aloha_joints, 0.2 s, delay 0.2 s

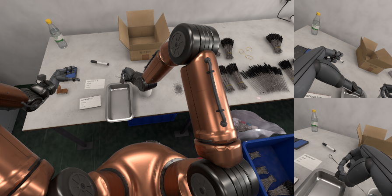R joints -11 63 -3 106 -14 -39 32, 553 65 168, 15 63 -76, 99 -7 14, 0, tips 14 33 91, 16 43 92, 5 36 62, -8 34 55. L joints 31 41 -6 108 103 53 -77, 533 268 264, 33 -90 -30, -91 -38 16, 81, tips 13 10 103, 18 -89 104, 3 -89 105, -11 -90 102. Torso joints 177. Camera 47 -8 809, 50 -6 -87, -13 -99 0
[0.541, 0.714, -0.102, 1.891, 1.791, 0.917, -1.338, 1.00, 0.013, 0.010, 0.103, 0.018, -0.089, 0.104, 0.003, -0.089, 0.105, -0.011, -0.090, 0.102, -0.199, 1.092, -0.046, 1.852, -0.245, -0.672, 0.566, 0.00, 0.014, 0.033, 0.091, 0.016, 0.043, 0.092, 0.005, 0.036, 0.062, -0.008, 0.034, 0.055, 0.177]

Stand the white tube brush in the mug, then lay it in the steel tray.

[0.541, 0.714, -0.102, 1.891, 1.791, 0.917, -1.339, 1.00, 0.013, 0.010, 0.103, 0.018, -0.089, 0.104, 0.003, -0.089, 0.105, -0.011, -0.090, 0.102, -0.201, 1.067, -0.036, 1.862, -0.242, -0.653, 0.573, 0.00, 0.015, 0.036, 0.088, 0.017, 0.038, 0.089, 0.005, 0.036, 0.059, -0.008, 0.034, 0.052, 0.177]
